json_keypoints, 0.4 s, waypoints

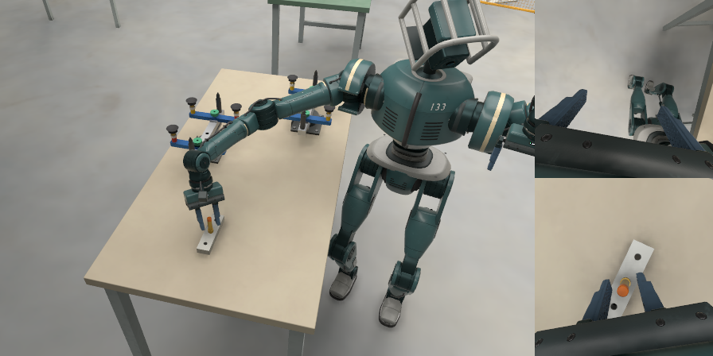R 607 -443 60, 21 27 -94, 80 -60 1, 39. L 289 300 344, 0 0 -100, 0 -100 0, 110. Base. Camera 1315 143 1065, -65 -35 -67, -48 88 1
{"right": {"points": [581.8, -474.9, 172.6, 582.9, -425.0, 59.6, 630.4, -460.5, 59.9]}, "left": {"points": [289.1, 299.9, 463.7, 289.2, 234.9, 343.7, 289.1, 364.9, 343.6]}, "base": [0.0, 0.0, 0.000]}

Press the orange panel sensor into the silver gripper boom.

{"right": {"points": [581.7, -474.5, 173.0, 598.5, -436.4, 60.0, 614.7, -448.6, 60.1]}, "left": {"points": [289.1, 300.0, 463.6, 289.2, 234.9, 343.7, 289.1, 364.9, 343.6]}, "base": [-0.2, -0.1, 0.000]}
